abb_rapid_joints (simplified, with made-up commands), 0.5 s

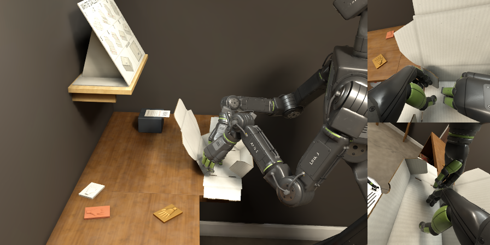R joints 32 23 -41 90 63 -74 -47, 446 -54 817, 1 0 -100, 11 99 0, 52, tips 15 14 125, 23 83 125, 6 79 125, -10 40 66, -22 39 59. L joints 19 8 -36 108 1 -94 80, 456 38 847, 1 -44 -90, -80 -54 25, 30, tips 15 -24 124, 21 -68 125, 4 -70 126, -12 -70 122, -28 -72 110. Torso joints 458. Base. Camera 205 1295 1593, 26 -87 -42, -95 -30 3
T_ROB_R: MoveAbsJ [32.4,22.5,-41.0,89.8,63.5,-74.5,-46.7], v10, fine, tool0;
T_ROB_R: g_MoveTo 52.3;
T_ROB_R: Set_thumb [15.4,13.7,124.6];
T_ROB_R: Set_index [23.0,82.6,125.3];
T_ROB_R: Set_middle [6.0,79.5,125.2];
T_ROB_R: Set_ring [-9.9,40.2,66.5];
T_ROB_R: Set_little [-21.5,38.9,59.4];
T_ROB_L: MoveAbsJ [19.1,8.1,-35.7,107.9,1.4,-93.9,80.5], v10, fine, tool0;
T_ROB_L: g_MoveTo 29.6;
T_ROB_L: Set_thumb [15.2,-24.0,124.5];
T_ROB_L: Set_index [20.9,-67.6,125.5];
T_ROB_L: Set_middle [4.0,-69.6,125.7];
T_ROB_L: Set_ring [-12.4,-69.9,121.7];
T_ROB_L: Set_little [-27.5,-72.1,109.5];
Set_torso [458.0];
Set_base [0.0,0.0,0.0];

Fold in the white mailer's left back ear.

T_ROB_R: MoveAbsJ [31.5,22.4,-41.3,88.3,63.4,-73.3,-48.3], v20, fine, tool0;
T_ROB_R: g_MoveTo 35.6;
T_ROB_R: Set_thumb [15.5,23.1,123.8];
T_ROB_R: Set_index [23.1,78.2,125.2];
T_ROB_R: Set_middle [6.1,75.3,124.2];
T_ROB_R: Set_ring [-9.9,40.2,63.5];
T_ROB_R: Set_little [-20.5,39.9,57.4];
T_ROB_L: MoveAbsJ [26.6,9.3,-40.8,103.2,6.9,-100.1,87.1], v60, fine, tool0;
T_ROB_L: g_MoveTo 29.9;
T_ROB_L: Set_thumb [15.2,-23.8,124.5];
T_ROB_L: Set_index [20.9,-68.5,125.5];
T_ROB_L: Set_ring [-12.5,-70.2,121.8];
T_ROB_L: Set_little [-27.5,-72.0,109.5];
Set_base [0.1,-0.1,0.0];
